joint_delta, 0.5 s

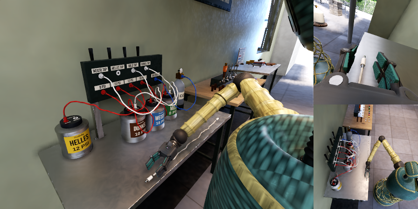R joints 109 53 39 127 19 -28 46, 515 -47 53, -12 94 -31, 99 13 0, 56. Torso joints 501. Base. Camera 81 315 638, 69 -60 -39, -66 -75 0

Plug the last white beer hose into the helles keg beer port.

R472489520497513519487465 B500500500
